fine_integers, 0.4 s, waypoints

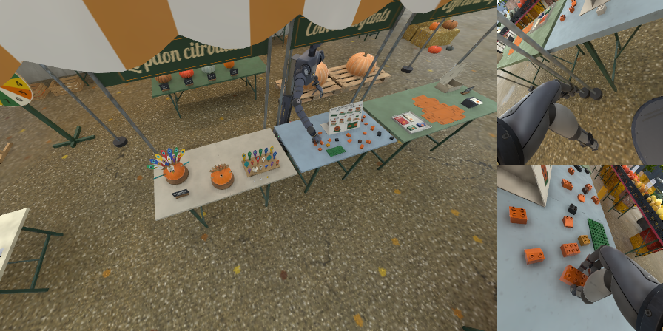R 521 -563 844, 0 1 -100, 90 44 0, 15, tips 15 25 124, 15 65 125, 7 45 63, -10 42 56, -22 42 51. L 187 249 847, -5 -2 -100, -100 -6 6, 96, tips 15 12 123, 21 -106 124, 4 -106 125, -13 -107 122, -28 -104 102. Base. Camera 685 -1958 2259, -35 43 -83, 81 59 -4
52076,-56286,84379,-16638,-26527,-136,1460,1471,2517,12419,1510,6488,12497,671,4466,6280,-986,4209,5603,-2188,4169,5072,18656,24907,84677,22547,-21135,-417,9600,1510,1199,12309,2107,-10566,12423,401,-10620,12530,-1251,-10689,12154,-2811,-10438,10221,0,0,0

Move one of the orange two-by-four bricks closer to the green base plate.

51915,-56561,81985,-16662,-26590,30,25,1895,6104,10957,2131,3150,10876,672,4469,6273,-998,4190,5627,-2132,4124,5149,18651,24937,84663,22546,-21133,-417,9600,1510,1198,12309,2107,-10566,12424,401,-10620,12530,-1251,-10689,12154,-2811,-10439,10221,-22,0,0
